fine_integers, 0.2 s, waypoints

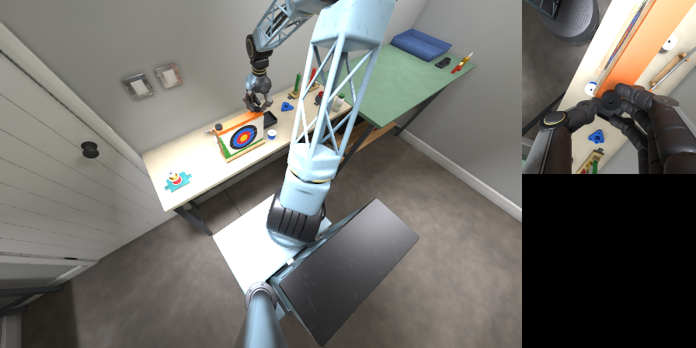R 605 -262 257, 3 1 -100, 89 46 3, 27, tips 0 -23 175, 30 18 176, 0 27 178, -30 12 174. Base. Camera -7 164 864, 40 -29 -87, -59 -81 0
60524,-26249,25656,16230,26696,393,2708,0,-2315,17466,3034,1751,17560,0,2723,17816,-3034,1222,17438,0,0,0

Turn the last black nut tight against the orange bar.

60598,-26177,25644,17105,26135,383,1188,0,-275,16615,3034,1077,17371,0,1068,17315,-3034,1060,17377,9,-1,1
